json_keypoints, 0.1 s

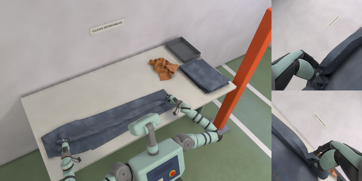R 529 -418 38, 65 3 -76, 76 4 65, 0, tips 14 38 102, 22 46 105, 3 47 104. L 566 428 47, 75 -15 -65, -63 13 -76, 0, tips 13 -37 102, 15 -51 106, 3 -49 104. Base. Camera -381 490 1554, 55 -36 -75, -52 -85 3
{"right": {"points": [451.9, -422.4, 129.6, 521.8, -418.7, 31.5, 537.0, -417.9, 44.5], "thumb": [13.6, 37.6, 101.9], "index": [21.9, 46.4, 104.7], "middle": [3.1, 47.0, 103.9]}, "left": {"points": [476.4, 446.1, 125.1, 559.5, 428.9, 39.7, 572.4, 426.3, 55.1], "thumb": [13.0, -37.2, 102.1], "index": [15.4, -51.1, 105.6], "middle": [3.3, -49.0, 104.3]}, "base": [0.0, 0.0, 0.000]}

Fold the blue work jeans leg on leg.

{"right": {"points": [446.7, -422.0, 128.0, 516.5, -418.3, 29.9, 531.7, -417.5, 42.9], "thumb": [16.1, 57.5, 91.1], "index": [16.7, 31.8, 97.4], "middle": [3.9, 41.1, 101.4]}, "left": {"points": [476.4, 445.1, 124.4, 558.6, 428.4, 38.0, 571.5, 425.7, 53.1], "thumb": [16.2, -57.5, 91.3], "index": [16.6, -31.7, 97.0], "middle": [3.9, -42.8, 101.0]}, "base": [-0.2, 0.0, 0.000]}
